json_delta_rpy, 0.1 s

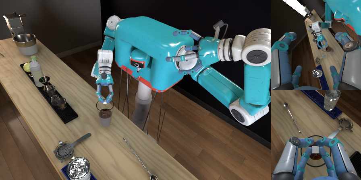R 403 83 1226, 45 55 -70, 24 -83 -50, 19, tips 0 -14 121, 10 0 119, 0 17 122, -19 0 122. L 277 331 1551, 12 -89 -44, -99 -10 -7, 111, tips 0 62 123, 62 0 124, 0 -62 124, -62 0 124. Camera 751 577 1821, -57 -50 -65, -71 70 8

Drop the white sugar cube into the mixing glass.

{"right": {"position": {"x": -1.8, "y": -1.4, "z": 1.9}, "grip": 0.32, "index": {"index_x": 0.9, "index_y": 0.0, "index_z": -0.5}, "middle": {"middle_x": 0.0, "middle_y": 2.1, "middle_z": -0.1}, "ring": {"ring_x": -0.9, "ring_y": 0.0, "ring_z": 0.1}}, "left": {"position": {"x": 7.6, "y": -2.5, "z": -20.0}, "rotation": {"roll": 2.3, "pitch": 1.5, "yaw": 1.7}, "grip": 0.77, "thumb": {"thumb_x": 0.0, "thumb_y": -1.4, "thumb_z": -0.1}, "index": {"index_x": -4.3, "index_y": 0.0, "index_z": -0.1}, "middle": {"middle_x": 0.0, "middle_y": 4.3, "middle_z": -0.1}, "ring": {"ring_x": 4.3, "ring_y": 0.0, "ring_z": -0.1}}}
